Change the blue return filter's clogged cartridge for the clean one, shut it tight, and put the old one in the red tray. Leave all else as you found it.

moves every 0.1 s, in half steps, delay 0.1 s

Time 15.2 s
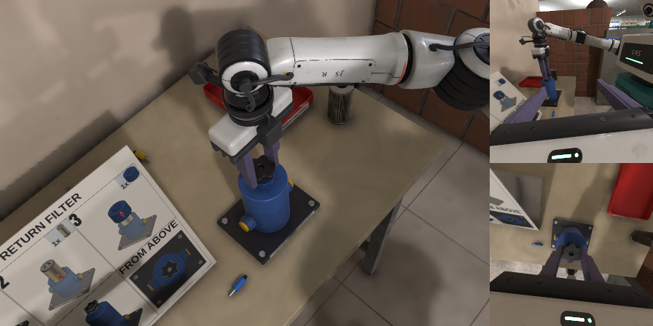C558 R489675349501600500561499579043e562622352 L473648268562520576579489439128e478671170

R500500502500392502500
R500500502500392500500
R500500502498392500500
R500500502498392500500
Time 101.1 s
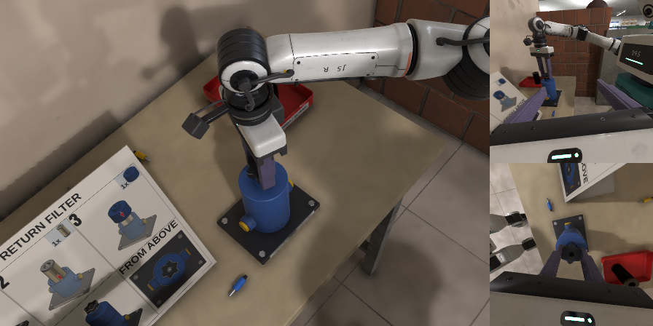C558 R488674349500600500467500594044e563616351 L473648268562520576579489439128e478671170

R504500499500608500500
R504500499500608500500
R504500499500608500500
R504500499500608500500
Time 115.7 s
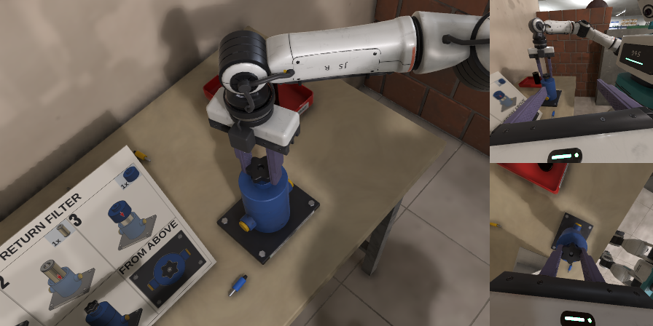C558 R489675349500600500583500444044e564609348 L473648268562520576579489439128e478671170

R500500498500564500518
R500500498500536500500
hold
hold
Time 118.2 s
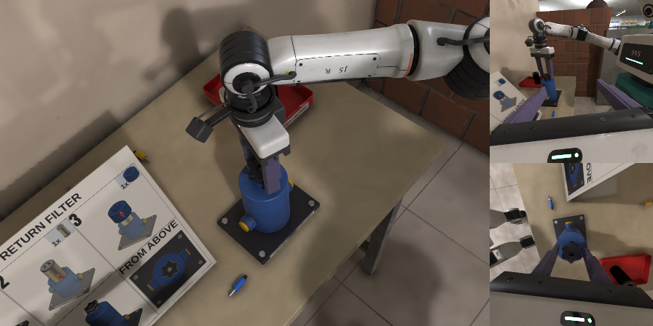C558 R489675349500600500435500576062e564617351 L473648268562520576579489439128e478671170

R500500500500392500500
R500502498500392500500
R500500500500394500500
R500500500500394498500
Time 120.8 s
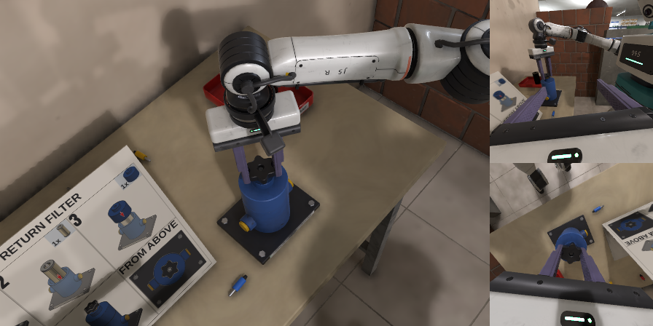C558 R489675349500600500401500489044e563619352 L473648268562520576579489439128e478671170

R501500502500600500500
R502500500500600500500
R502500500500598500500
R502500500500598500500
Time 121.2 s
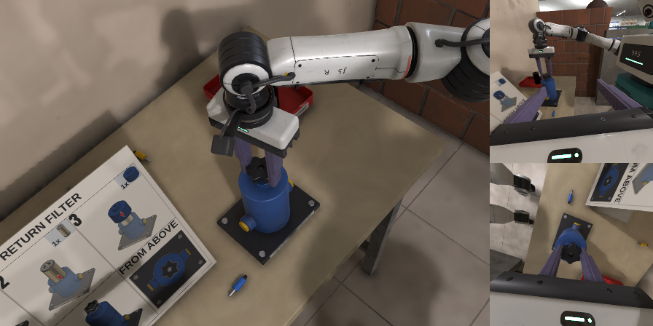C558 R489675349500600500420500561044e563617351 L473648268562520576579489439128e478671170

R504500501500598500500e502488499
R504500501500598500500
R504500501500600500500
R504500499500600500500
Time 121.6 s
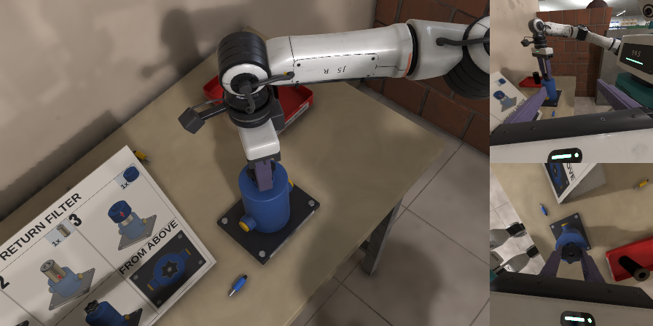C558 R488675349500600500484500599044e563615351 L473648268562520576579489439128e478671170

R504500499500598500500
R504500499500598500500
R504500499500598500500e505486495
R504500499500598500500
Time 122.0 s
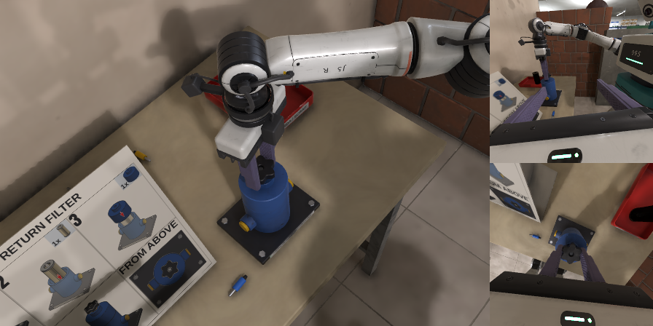C558 R488675349500600500557500582044e563614350 L473648268562520576579489439128e478671170

R502500499500598500500
R503500497500598500500
R503500497500592500500
R503500497500556500500
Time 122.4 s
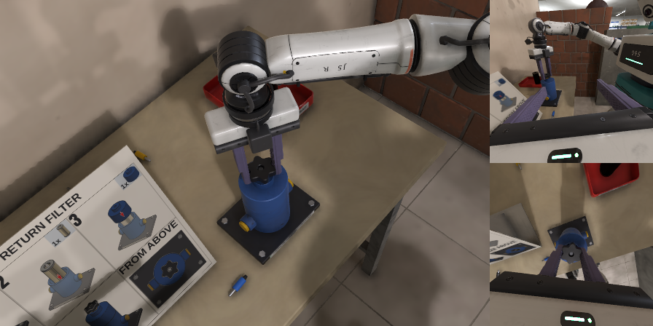C558 R489675349500600500599500513044e564611349 L473648268562520576579489439128e478671170

R503500497500518500500
hold
hold
R503500497500514500500
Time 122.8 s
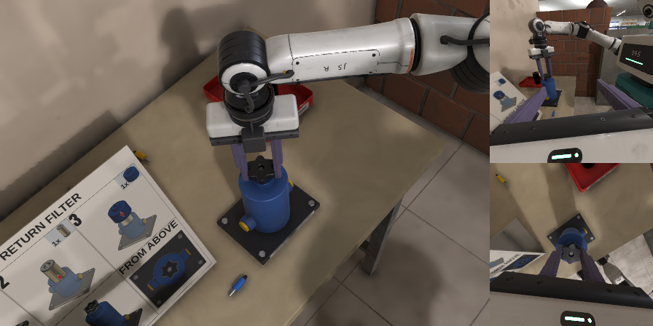C558 R489675349500600500600500505044e564611349 L473648268562520576579489439128e478671170

R503500497500530500500
R501500496500536500500
R501500496500536500500
R501500496500536500500
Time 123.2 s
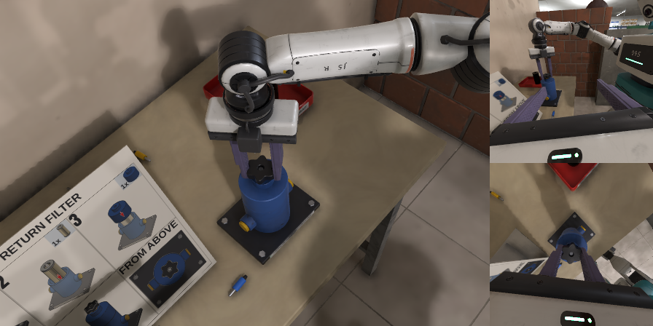C558 R489675349500600500599500483044e564611348 L473648268562520576579489439128e478671170

R501500496500536500500
R501500496500538500500
R500500498500538500500
R500500498500530500500
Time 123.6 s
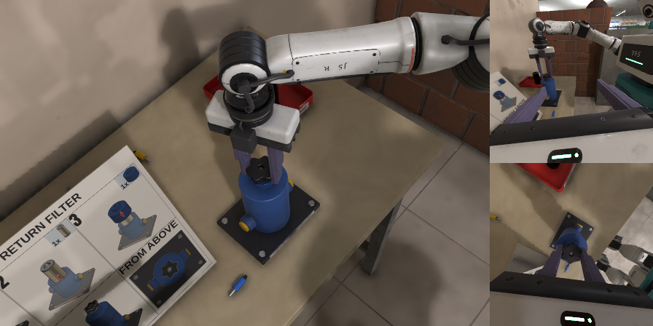C558 R489675349500600500591500459044e564610348 L473648268562520576579489439128e478671170

R500500498500522500500
R501500496500520500500
R501500496500520500500
R501500496500520500500
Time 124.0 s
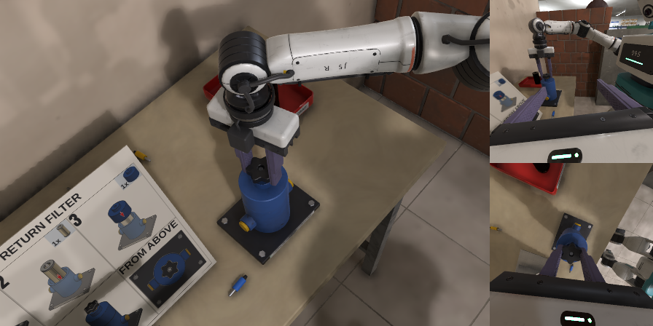C558 R489675349500600500585500448044e564610348 L473648268562520576579489439128e478671170

R500500500500498500500
hold
hold
hold
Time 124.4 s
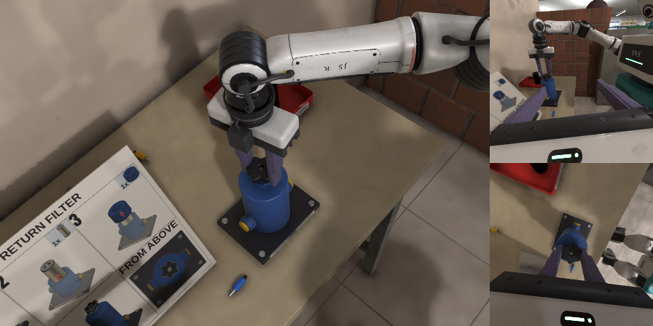C558 R489675349500600500585500447044e564610348 L473648268562520576579489439128e478671170

hold
R500500500500498500536
hold
hold
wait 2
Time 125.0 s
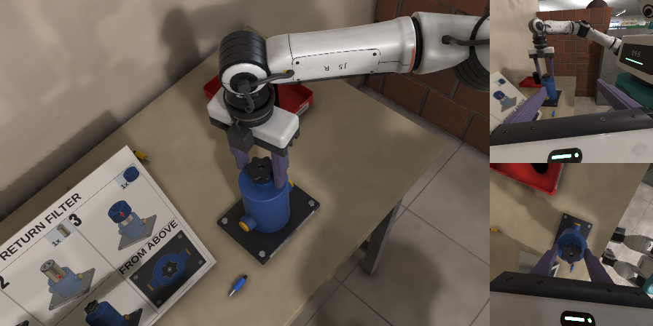C558 R489675349500600500585500447075e564610348 L473648268562520576579489439128e478671170

hold
R500496500
R500478500
R502458499
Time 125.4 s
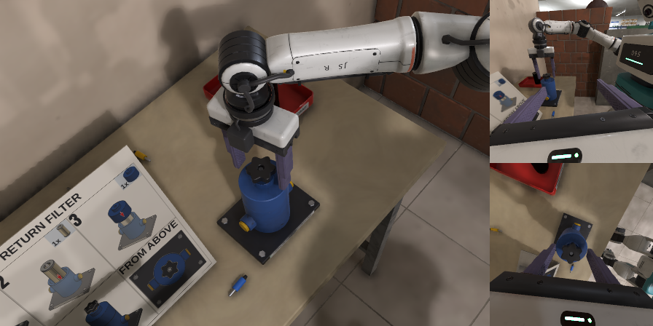C558 R489675349500600500585500447080e564610348 L473648268562520576579489439128e478671170

R509446496504500509500
R516442493508500518500
R522452493511500525500
R527468490512500529500
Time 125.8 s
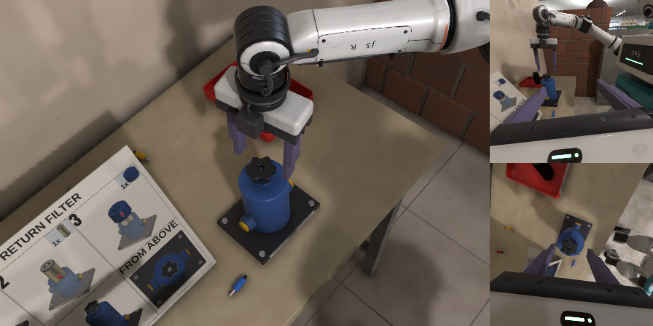C558 R492662348488599506584514448080e575601351 L473648268562520576579489439128e478671170

R529476488513500532500
R529478488513500532500
R530478487511498531500
R529478488512498529500
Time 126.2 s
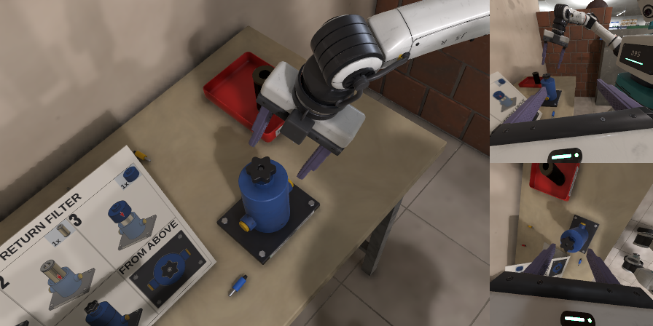C558 R498657346466593515578537450080e590596356 L473648268562520576579489439128e478671170

R525480489510500527500
R521482491507500522500
R514490493504500511500e533496502
R505498497501500502500
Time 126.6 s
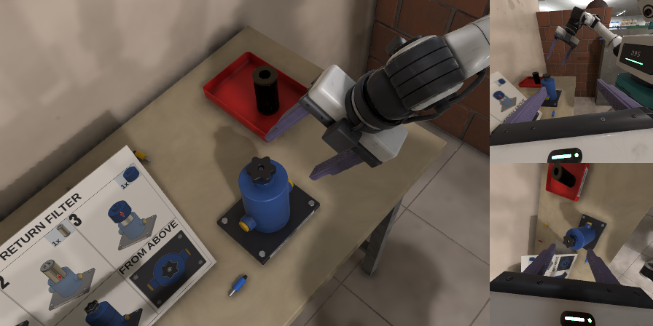C558 R503653344449583521570555454080e606596359 L473648268562520576579489439128e478671170

hold
hold
hold
hold
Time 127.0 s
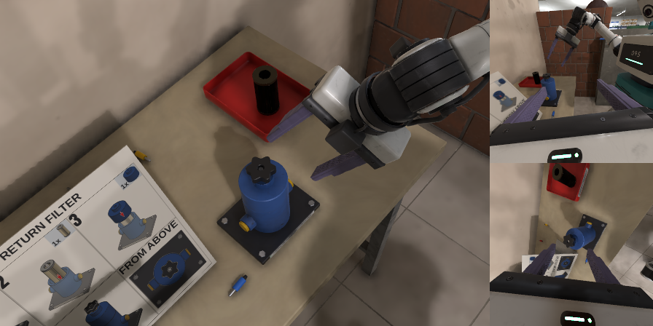C558 R503653343449583522569555454080e607595358 L473648268562520576579489439128e478671170

hold
hold
hold
hold
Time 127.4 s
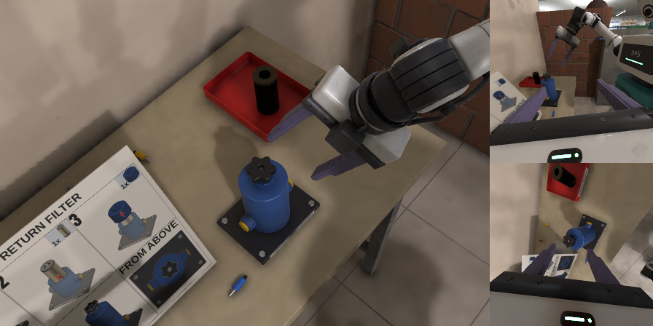C558 R503653343449583522570555454080e607595358 L473648268562520576579489439128e478671170

hold
hold
hold
hold
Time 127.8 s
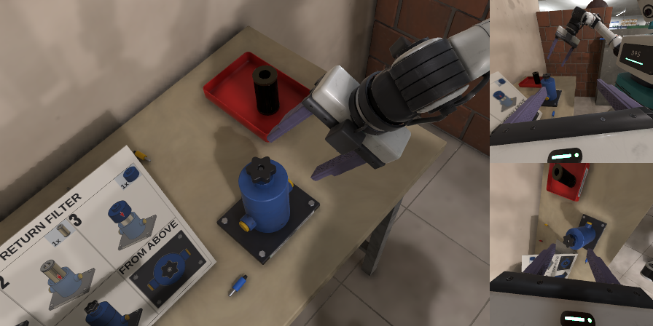C558 R503653343449583522570555454080e607595358 L473648268562520576579489439128e478671170

done
